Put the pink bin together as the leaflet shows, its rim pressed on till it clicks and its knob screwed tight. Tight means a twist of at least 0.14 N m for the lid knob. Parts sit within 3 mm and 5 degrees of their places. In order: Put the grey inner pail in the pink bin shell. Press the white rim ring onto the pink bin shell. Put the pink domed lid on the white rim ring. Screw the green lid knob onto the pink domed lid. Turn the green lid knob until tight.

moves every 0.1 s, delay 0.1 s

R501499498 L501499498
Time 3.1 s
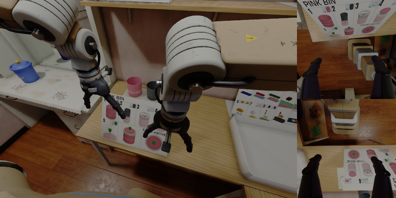C545 R515596292500600500405500532126t500426646i500574647e563515273 L460587317500600500595500468126t500575646i500426647e409500304

B502502496
B507507484
B514514469
B520520456
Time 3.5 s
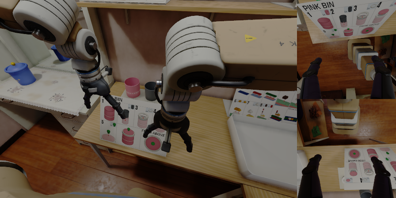C545 R515596293500600500405500532126t500426646i500574647e563516274 L460587318500600500595500468126t500575646i500426647e409501306

B525524444
B530528434
L501498498 B533530429
B533531428
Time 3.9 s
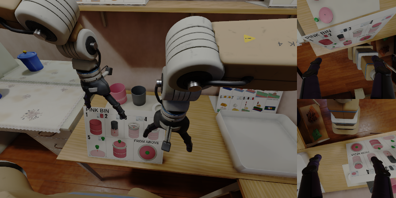C545 R515596292500600500405500532126t500426646i500574647e564515273 L460587318500600500595500468126t500575646i500426647e410500305

B532530430
B529527438
B525523447
B518518459
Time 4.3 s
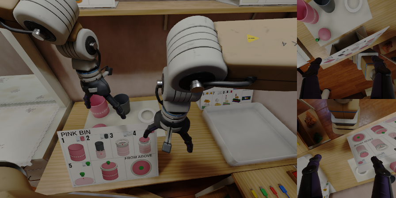C545 R515596291500600500405500532126t500426646i500574647e564515272 L460587317500600500595500468126t500575646i500426647e410500303

B512512473
B505505489
hold
hold
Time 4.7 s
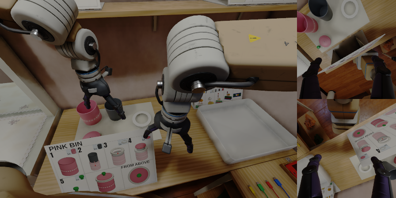C545 R515596291500600500405500532126t500426646i500574647e564515272 L460587316500600500595500468126t500575646i500426647e410500304

B499503497
B496512487
B492522477
B491525474
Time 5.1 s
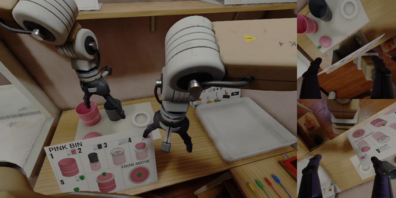C545 R514596292500600500405500532126t500426646i500574647e562515273 L459587317500600500595500468126t500575646i500426647e408500304

B492521478
B496511489
hold
hold
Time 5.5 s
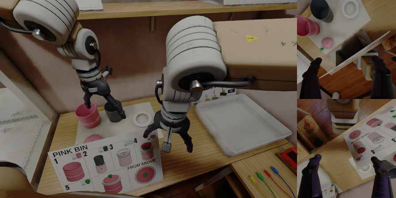C545 R516596292500600500405501532126t500426646i500574647e566515273 L461587317500600500595500468126t500575646i500426647e412500305

hold
hold
hold
hold
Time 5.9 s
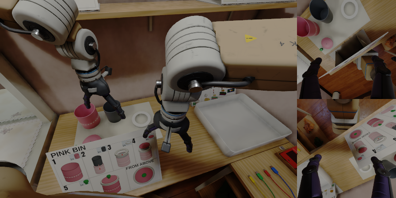C545 R515596292500600500405500532126t500426646i500574647e563515273 L460587317500600500595500468126t500575646i500426647e409500304

hold
hold
R501501498e499507502 L501501498e498511506
R500508498e498517503 L500508498e496532514
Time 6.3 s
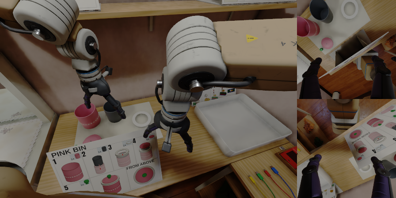C545 R515596292500600500405500532126t500426646i500574647e563516273 L460587317500600500595500468126t500575646i500426647e409502305

R500515498e499522502 L499515499e497547518
R500518499e499522501 L500518499e499543513
R501515499e499517500 L501516498e501526505
R501509498e499511500 L501509497e501512501
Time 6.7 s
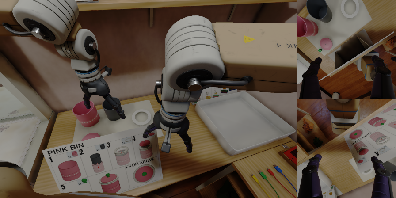C545 R515596292500600500405500532126t500426646i500574647e563517273 L460587317501600500595499468126t500575646i500426647e408510310

hold
R501499498
L501499499
hold
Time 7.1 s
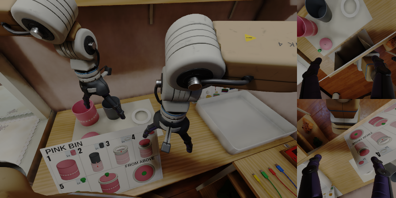C545 R515596292500600500405500532126t500426646i500574647e563517274 L460587317500600500595500468126t500575646i500426647e408510310

hold
L501495498499495500500e501496498
L500489499498487501500e501487493
L500482501497476501500e502479488
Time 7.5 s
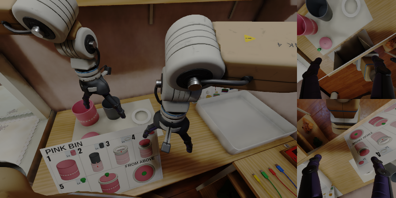C545 R515596292500600500405500532126t500426646i500574647e563517273 L459585317500600498597500477126t500575646i500426647e408507308

R501499498 L499478504496466500500e502474484
L498479509495460500500e501476483
L495483515494456499500e499486489
L494491519494454497500e494497494
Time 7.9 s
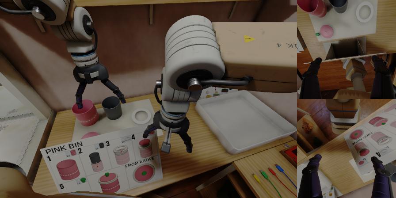C545 R515596292500600500405500532126t500426646i500574647e563518274 L458577321503600491594500533126t500575646i500426647e408498302

L493498520494453496500e489506499
L493503518495453496500e484514502
L494506516496453495500e480519502
L495507515498454495500e477520500
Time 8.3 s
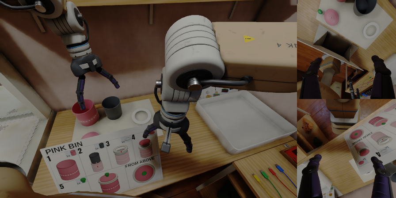C545 R515596292500600500405500532126t500426646i500574647e563517273 L455578330517598490551500586126t500575646i500426647e401503301

L495509514498453494500
L495509513499453493500
L495510512501454493500
L495510512502453494500
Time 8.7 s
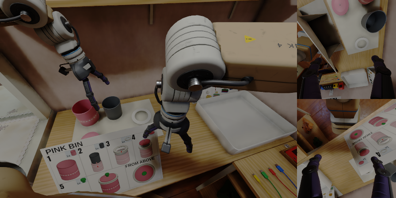C545 R515596292500600500405500532126t500426646i500574647e564518274 L453583337529595505483500599126t500575646i500426647e390513300

L496511512503452494500
L497510512504454494500
L497511512505454495500
L497513512506453496500e513496510
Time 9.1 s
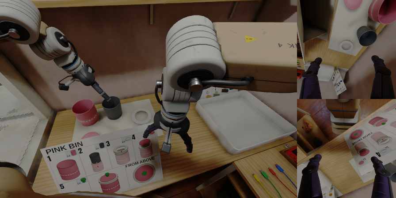C545 R515596292500600500405500532126t500426646i500574647e564518274 L451588344524592530423500563126t500575646i500426647e387518299

L498514513506453497500e526489517
L498514514507453498500e540485523
L497516515507453499500e551485526
L495521520507460500500
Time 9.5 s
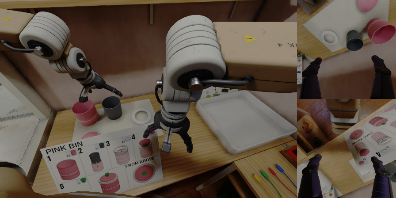C545 R515596292500600500405500532126t500426646i500574647e564517274 L449595351499588547400500499126t500575646i500426647e403512308

L494528527506468500500
L491536533504480500500
L488541536502492500500
L487543535e499542512
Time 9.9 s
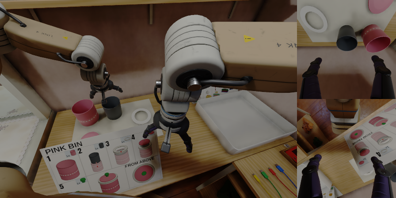C545 R515596292500600500405500532126t500426646i500574647e563517273 L444611365483585549406500467126t500575646i500426647e415521317

L489541532e495546509
L491535525e497538506
L494526516e500524503
L497514508e502513503
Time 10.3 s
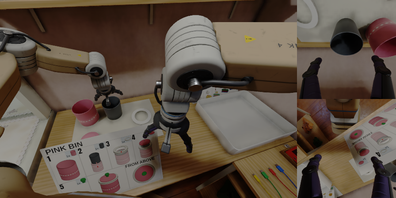C545 R515596291500600500405500532126t500426646i500574647e564517273 L441627377483585549406500467126t500575646i500426647e415536320

Le500506501
L499499499500500500500
hold
hold
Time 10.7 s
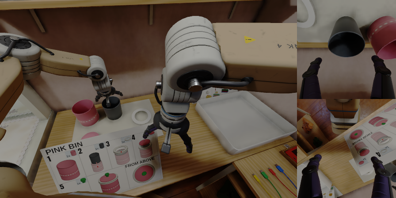C545 R515596291500600500405500532126t500426646i500574647e563518273 L440628378483585549406500467126t500575646i500426647e414537320

L501503499
L501510500
L500514500
L499516499
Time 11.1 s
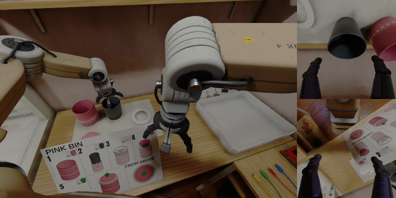C545 R515596291500600500405500532126t500426646i500574647e563518273 L440633378483585549406500467126t500575646i500426647e415540320

L500515498
L500514498
L501509498
hold
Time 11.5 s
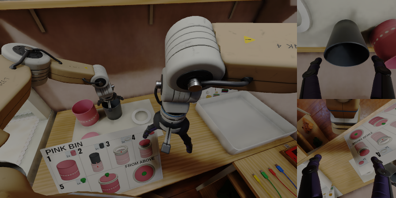C545 R515596291500600500405500532126t500426646i500574647e563518273 L440639378483585549406500467126t500575646i500426647e416544320

hold
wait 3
L501497498
L501496497
hold
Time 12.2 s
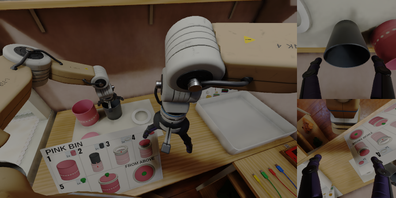C545 R515596291500600500405500532126t500426646i500574647e563518273 L440639378483585549406500467126t500575646i500426647e416544320

hold
hold
L500499499t500495500i500505500
hold
L501499498t500495500i500505500
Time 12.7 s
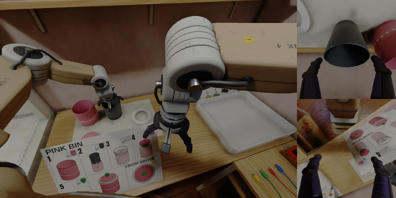C545 R515596291500600500405500532126t500426646i500574647e563518273 L440639378483585549406500467124t500570646i500430647e416544320

Lt500496500i500504500
Li500504500
Lt500497500i500504500
Lt500497500i500504500
Lt500497500i500504500
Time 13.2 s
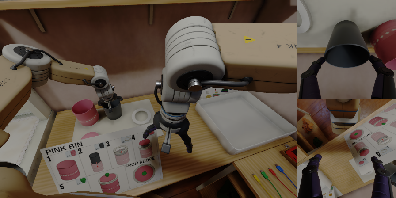C545 R515596291500600500405500532126t500426646i500574647e563518273 L440639378483585549406500467111t500565646i500437647e416544320

Lt500502500i500504500
Lt500499500i500502500
Lt500494502i500508502
Lt500488502i500515502
L500497499t500487502i500517502
L500495499t500487501i500518501
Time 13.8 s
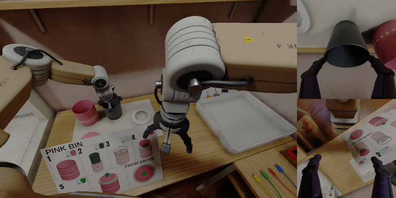C545 R515596291500600500405500532126t500426646i500574647e563518273 L440639378483585549406500467108t500564647i500439647e416544320

L501491499i500519501
L501485498
L500472498
L500458498
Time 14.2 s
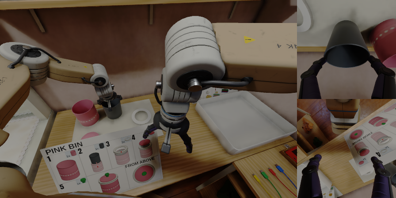C545 R515596291500600500405500532126t500426646i500574647e563518273 L440635378483585549406500467108t500564646i500440647e414540320

L501447499
L500442498
L496446497
L489458495
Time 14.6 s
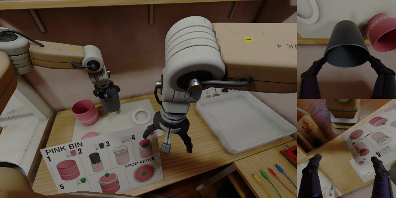C545 R515596291500600500405500532126t500426646i500574647e563518273 L440612378483585550405501468108t500564646i500440647e410529317

L475472492
L459482488
L448490484e456500474
L441494481
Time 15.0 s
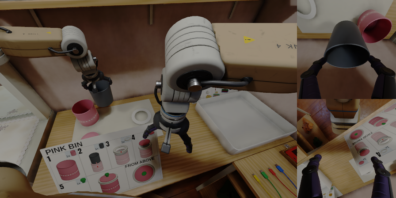C545 R515596291500600500405500532126t500426646i500574647e563518273 L427602374483585550405500467108t500564646i500440647e394526309

L445497482
L453499485
L467501490
L479502493
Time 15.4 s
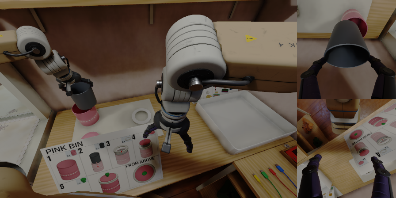C545 R515596292500600500405500532126t500426646i500574647e564517274 L404602368483585549405500467108t500564646i500440647e379532296

L491500495
L498498497
hold
hold
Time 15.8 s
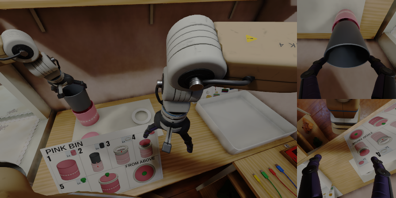C545 R515596292500600500405500532126t500426646i500574647e564517274 L400603366483585549406500467108t500564646i500440647e377533294

L501502499
L500508500
L500515500
L501520499
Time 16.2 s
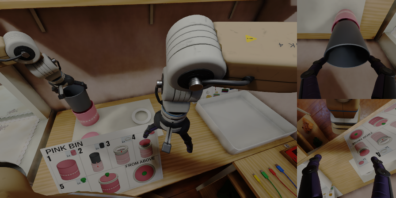C545 R515596292500600500405500532126t500426646i500574647e564517274 L400606367483585549406500467108t500564646i500440647e378534294

L501526498
L501531498
L501533498
L501533498
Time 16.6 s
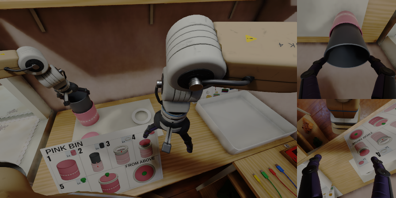C545 R515596292500600500405500532126t500426646i500574647e564517274 L400619367483585549406500467108t500564646i500440647e379538296

L501528498
L501523498
L501517497
L500511498e501509501
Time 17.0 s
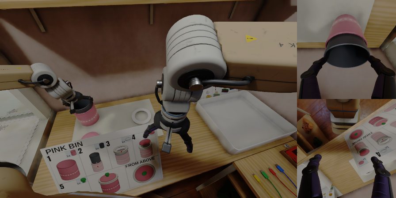C545 R515596292500600500405500532126t500426646i500574647e564517273 L400631367483585549406500467108t500564646i500440647e380542298

L500505498
hold
hold
hold
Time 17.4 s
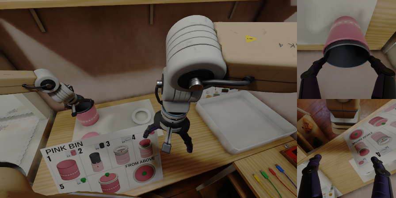C545 R515596292500600500405500532126t500426646i500574647e564518274 L400634367483585549406500467108t500564646i500440647e380543298

Lt500490502i500515502
Lt500503500i500499501
Lt500520493i500479494
Lt500531486i500465486
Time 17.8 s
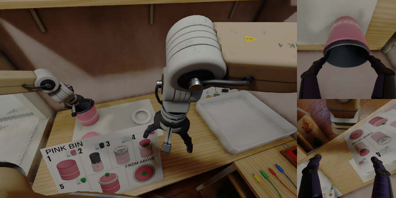C545 R515596292500600500405500532126t500426646i500574647e564518274 L400634367483585549406500467119t500570645i500434647e380543298

Lt500530483i500466484
Li500477487
L501498499t500508494i500489492
Lt500503496
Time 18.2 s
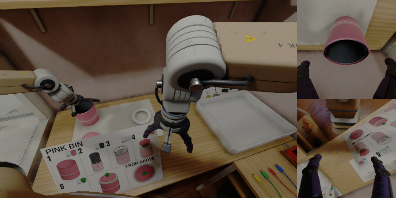C545 R515596292500600500405500532126t500426646i500574647e564518274 L400634367483585549406500467126t500600628i500399630e380543298

Lt500502498
L502492498t500489509i500512508
L503480498i500513509
L512474499t500488510i500512508
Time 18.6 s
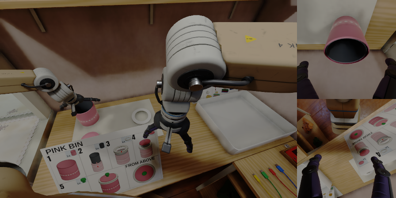C545 R515596292500600500405500532126t500426646i500574647e564518273 L401630367483585549406500467126t500593634i500407635e380542297

L525477500t500493505i500509505
L540487500499502500500t500493505i500508505
L553497501499505500500t500497501i500506503
L560505501498509500500t500494503i500510505
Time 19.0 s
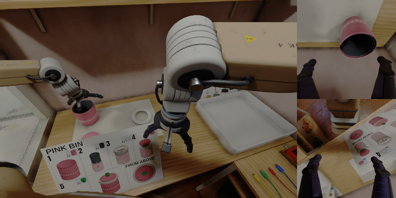C545 R515596292500600500405500532126t500426646i500574647e564518274 L416625368485586549404500471126t500584640i500417641e387540305

L562511501496514499500t500498501i500503502e536501528
L561515500495518499500t500495503i500508503e535503523
L561518500495520499500t500502499i500497499e535508520
L561520500495521499500t500502499i500496498e536510518
